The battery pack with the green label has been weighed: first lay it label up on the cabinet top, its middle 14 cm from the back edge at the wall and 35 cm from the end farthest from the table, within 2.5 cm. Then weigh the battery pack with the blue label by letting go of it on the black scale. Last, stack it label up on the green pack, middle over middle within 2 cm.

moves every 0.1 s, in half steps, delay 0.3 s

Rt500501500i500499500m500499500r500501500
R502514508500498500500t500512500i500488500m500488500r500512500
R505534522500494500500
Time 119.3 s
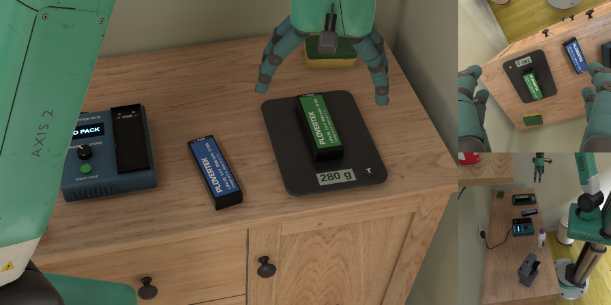C548 R529632398500600500401500517126t518426647i518574647m482574647r482426647e479538351

R508560538500488500500t500510499i500490499m500490499r500510499
R512578551500484500500t500506499i500490499m500490499r500510499
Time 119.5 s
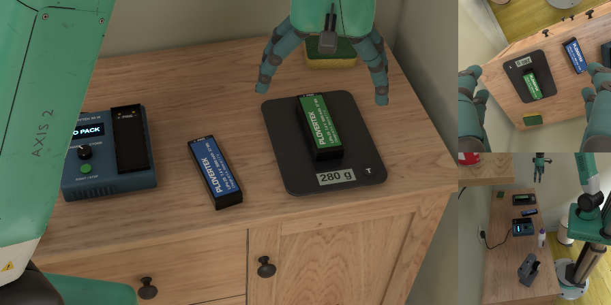C548 R529633398500600500401500516124t518430647i518570647m482570647r482430647e479538351

R511590557500482500500t500506500i500489500m500489500r500511500
R513592559500482500500t500506500i500488500m500488500r500512500
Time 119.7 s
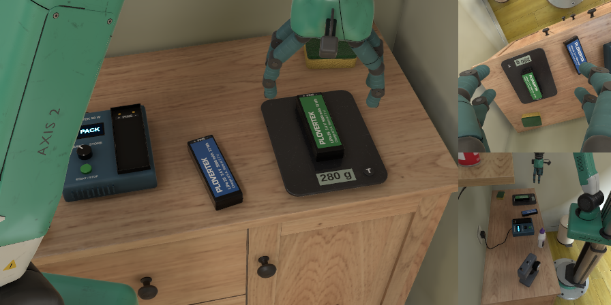C548 R530638402500600500401500512107t518438647i518561647m482561647r482439647e482541355

R513590563502480500500t500506500i500495500m500495500r500505500
R515588567502480500500t500507500i500495500m500495500r500505500
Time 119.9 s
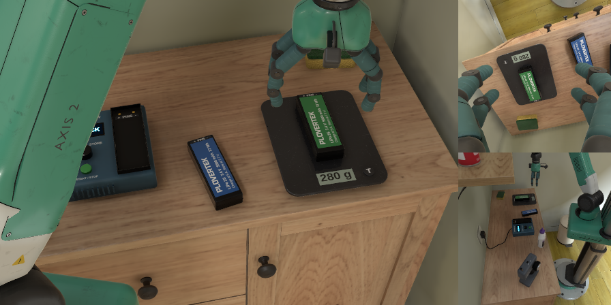C548 R531648408500600500400500506096t518442646i518555646m482555646r482445646e486546362

R515580571500482498500t500508500i500497500m500497500r500503500
R516572577500482498500t500505501i500486500m500486500r500514500
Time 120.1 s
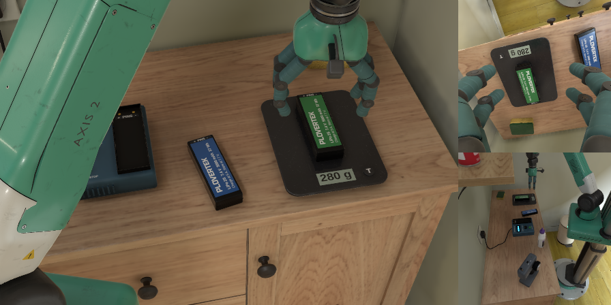C548 R533657414500600500400500499087t518446646i518549647m482549647r482451647e490553368

R514558573502484500500t500502500i500499500m500499500r500501500
R513544561502488500500t500503500i500494500m500494500r500506500
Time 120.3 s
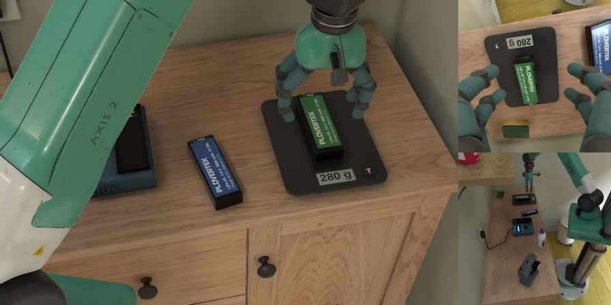C548 R534664420499600500400499493082t518450646i518548647m482548647r482452647e492557371

R508524536502494500500t500501500i500505500m500505500r500495500
R503508516
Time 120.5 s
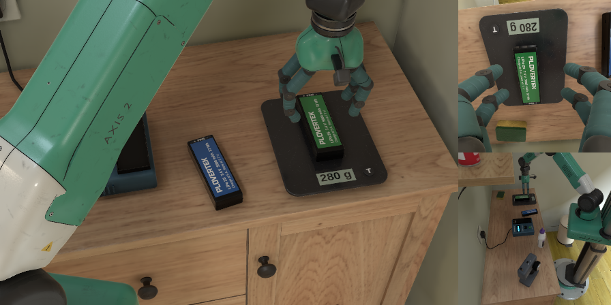C548 R536673430500600499401500486072t518453647i518541647m482541647r482459647e496569381

hold
R500500500
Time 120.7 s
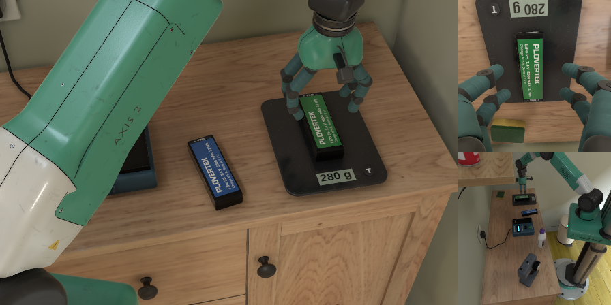C548 R537675434500600500401500483071t518454647i518541647m482541647r482458647e496572383

Rt500501500i500499500m500499500r500501500
R500512502t500505500i500495500m500495500r500505500
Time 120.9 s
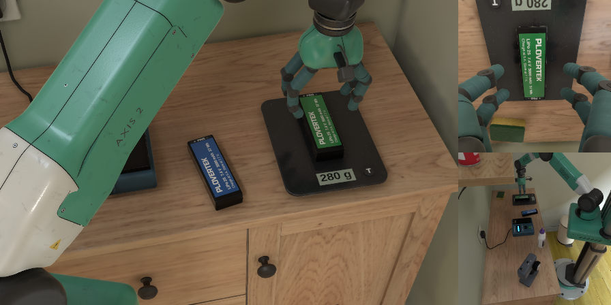C548 R537676435500600500401500483075t518454647i518545647m482545647r482455647e497574384

R502530502
R502550502t500504500i500495500m500495500r500505500
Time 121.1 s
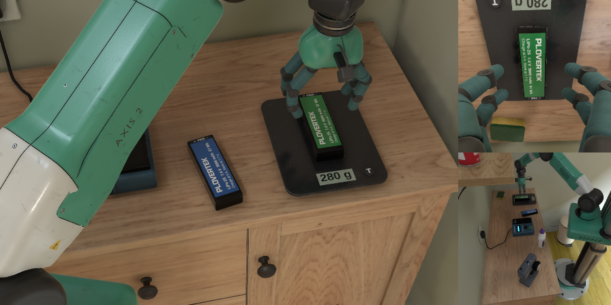C548 R537676435500600500401500483075t518454647i518545647m482545647r482455647e497574384

R502560502t500505500i500495500m500495500r500505500
R500556502t500505500i500495500m500495500r500505500
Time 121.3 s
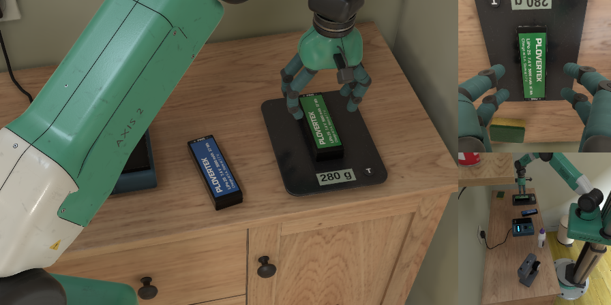C548 R537679435500600500401500483068t518458647i518542647m482542647r482458647e497576385

R500540502t500505500i500495500m500495500r500505500
R500524500t500505500i500495500m500495500r500505500
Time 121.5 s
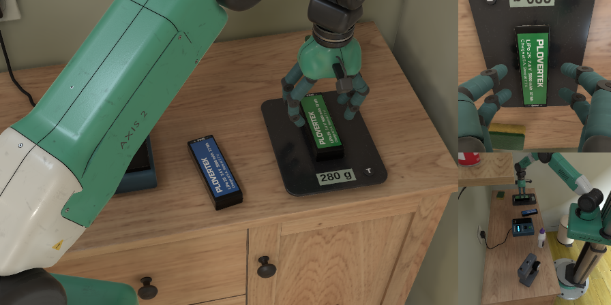C548 R537685435499600500401499483063t518460647i518540647m482540647r482460647e499579386

R500510500t500505500i500495500m500495500r500505500
Rt500505500i500495500m500495500r500505500
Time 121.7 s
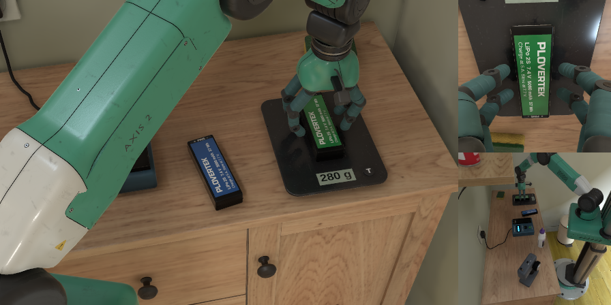C548 R537689435499600500401500483057t518463647i518537647m482537647r482463647e499582387

Rt500506500i500495500m500495500r500505500
Rt500506500i500495500m500495500r500505500
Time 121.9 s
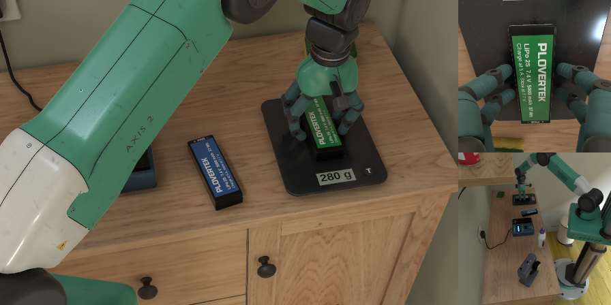C548 R537691435500600500401500483053t518466647i518534647m482534647r482466647e500583388

Rt500501500i500495500m500495500r500505500
Rt500505499i500494499m500494499r500506499
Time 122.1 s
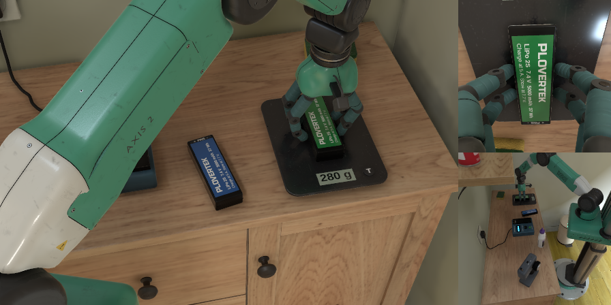C548 R537691435500600500401500483045t518470647i518531647m482531647r482469647e500583388

Rt500517495i500477493m500477493r500522493
Rt500528489i500463484m500463484r500537484
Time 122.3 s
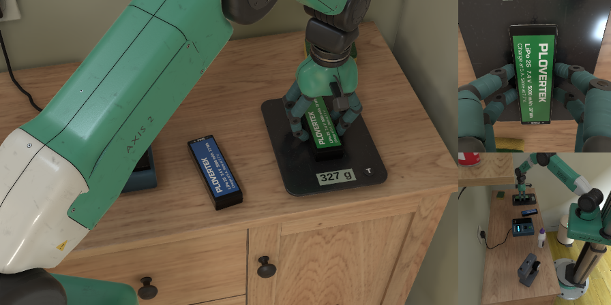C548 R537691435500600500401500483044t518471647i518530647m482530647r482470647e500583388

Rt500532486i500457479m500457479r500543479
Ri500457479
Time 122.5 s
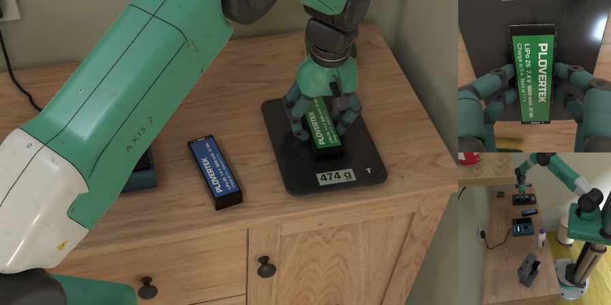C548 R537691435500600500401500483041t518472647i518529647m482529647r482471647e500583388

Rr500541480
Rm500457479
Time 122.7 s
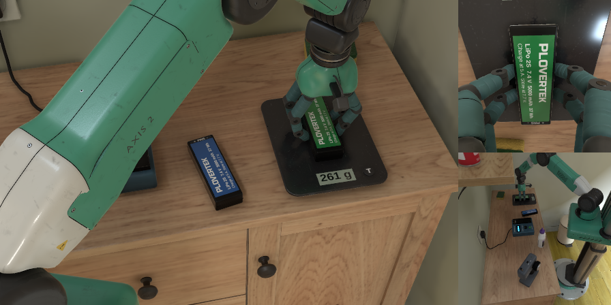C548 R537691435500600500401500483040t518473646i518529646m482528646r482472646e500583388

hold
hold
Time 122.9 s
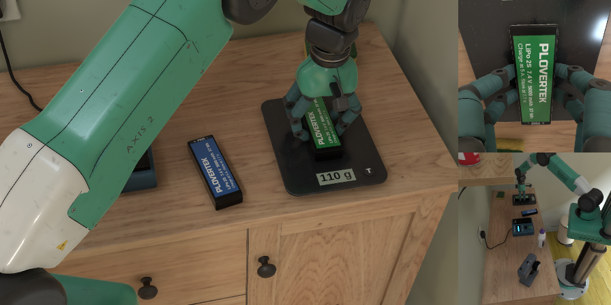C548 R537691435500600500401500483039t518473646i518529646m482528646r482473646e500583388

R500496500
hold
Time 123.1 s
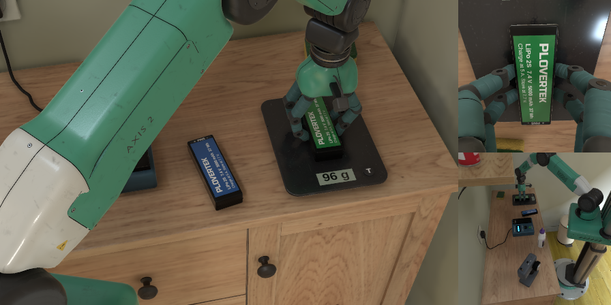C548 R537691435500600500401500483039t518473646i518529646m482528646r482473646e500583388

hold
hold
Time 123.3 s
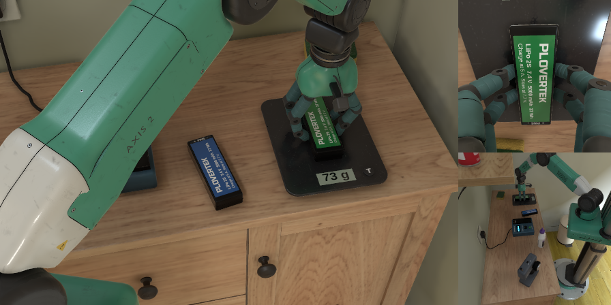C548 R537691435500600500401500483039t518473646i518529646m482528646r482473646e500583388

R498480502
R492460506
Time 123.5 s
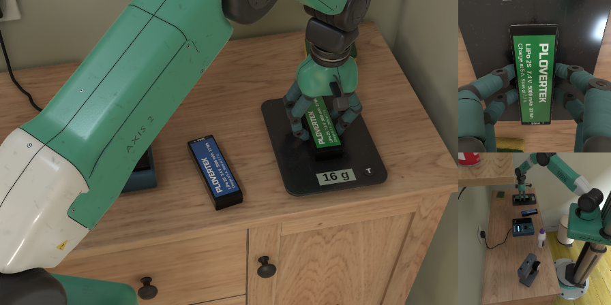C548 R537691435500600500401500483039t518473646i518529646m482528646r482473646e500583388

R471448521
R448450535
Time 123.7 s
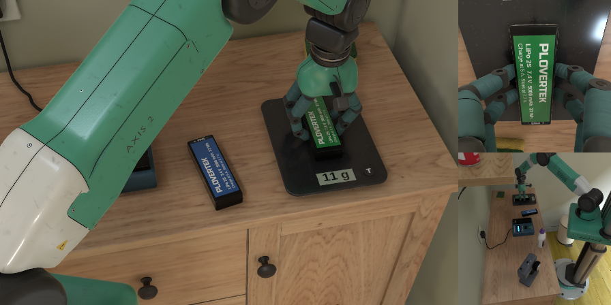C548 R537690435500600500401500483039t518473646i518529646m482528646r482473646e499582387

R427470550498498500500
R415486560
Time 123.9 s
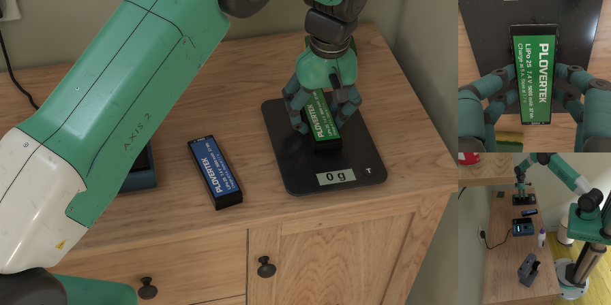C548 R535684437500600501401500483039t518473646i518529646m482528646r482473646e497579387

R411498564
R413500562
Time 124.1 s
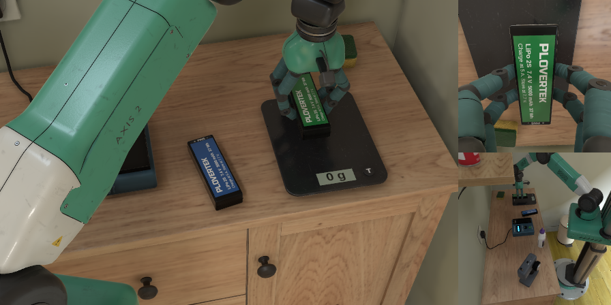C548 R530681441500600500401500483039t518473646i518529646m482528646r482473646e495578388

R411500562
R413500562
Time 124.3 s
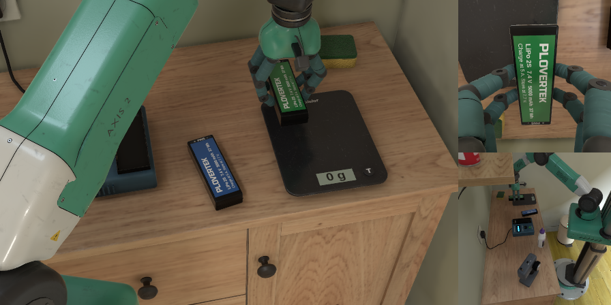C548 R518680449500600499402500482039t518473646i518529646m482528646r482473646e487578393

R419516558
R430534549
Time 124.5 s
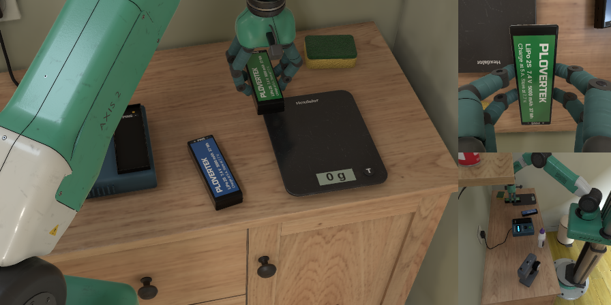C548 R509681456500600499402500482039t518473646i518529646m482528646r482473646e481579397

R456546530
R479546515
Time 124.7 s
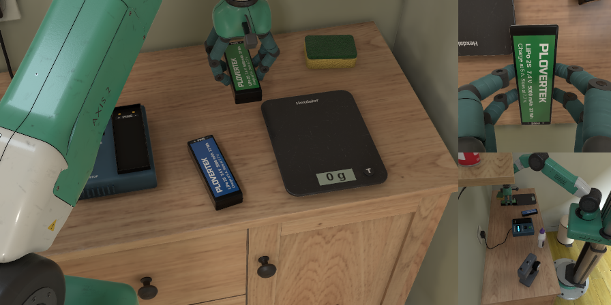C548 R501682462500600499402500482039t518473646i518529646m482528646r482473646e476583401

R496530504502500500500
hold
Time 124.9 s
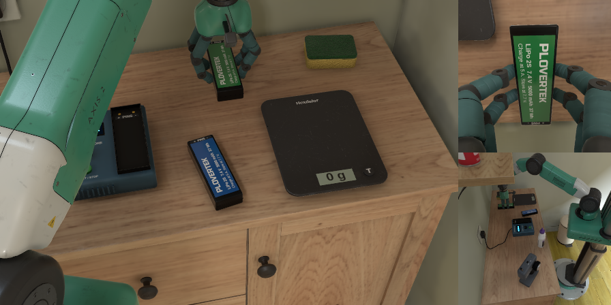C548 R495687466500600499402500482039t518473646i518529646m482528646r482473646e474587404

hold
hold
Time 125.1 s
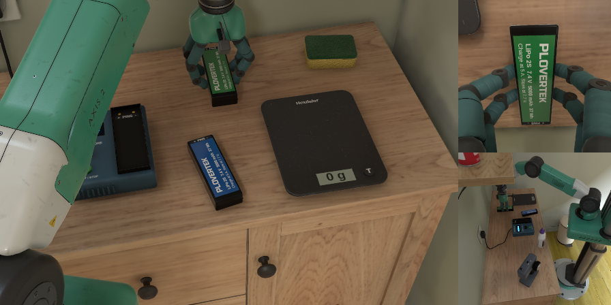C548 R494691466500600499402500482039t518473646i518529646m482528646r482473646e473590405

hold
hold
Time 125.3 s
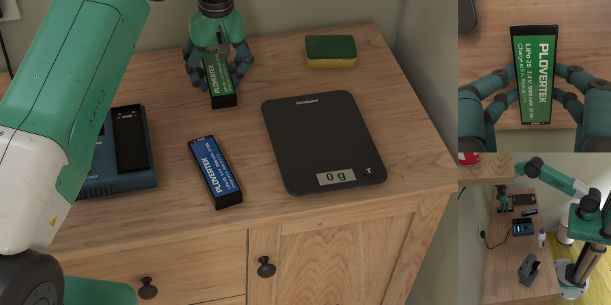C548 R494691467500600500402500482039t518473646i518529646m482528646r482473646e474590405

R500510498
R500522498
R500526498
